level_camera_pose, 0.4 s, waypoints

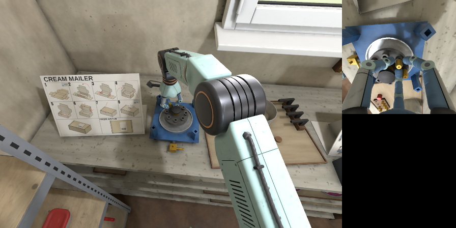R -4 608 505, 0 100 0, 63 0 78, 23, tips 0 -20 146, 17 9 146, -17 9 147. Base. Camera 1545, 0 81 59, 100 0 0
R499652376500600500563500578023t500500500i500500500m500500500 B500500500

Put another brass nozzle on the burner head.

R499649376500600500563500578025t500499500i501501500m499501500
